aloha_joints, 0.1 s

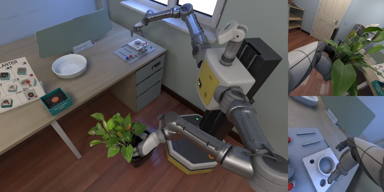R joints 19 110 -44 79 114 -34 1, 473 -829 861, -1 0 -100, 93 -36 -1, 104, tips 9 -10 133, 26 112 135, 7 113 136, -11 43 71. L joints 100 94 -98 133 -152 61 -10, 619 334 982, 78 -45 -43, -50 -87 0, 71, tips 12 -8 134, 25 -100 137, 7 -92 135, -11 -47 60. Torso joints 556. Base. Camera 585 676 1681, -8 -66 -75, -99 11 1
[1.752, 1.644, -1.715, 2.315, -2.646, 1.071, -0.182, 0.69, 0.012, -0.008, 0.134, 0.025, -0.100, 0.137, 0.007, -0.092, 0.135, -0.011, -0.047, 0.060, 0.336, 1.911, -0.770, 1.373, 1.996, -0.601, 0.019, 1.00, 0.009, -0.010, 0.133, 0.026, 0.112, 0.135, 0.007, 0.113, 0.136, -0.011, 0.043, 0.071, 0.556, 0.000, 0.000, 0.000]

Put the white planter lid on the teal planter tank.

[1.753, 1.645, -1.714, 2.316, -2.645, 1.071, -0.183, 0.54, 0.006, -0.024, 0.133, 0.025, -0.100, 0.137, 0.007, -0.078, 0.133, -0.011, -0.047, 0.060, 0.332, 1.918, -0.773, 1.386, 2.009, -0.584, 0.014, 1.00, 0.009, -0.010, 0.134, 0.026, 0.112, 0.135, 0.007, 0.112, 0.135, -0.011, 0.043, 0.071, 0.556, 0.000, 0.000, 0.000]
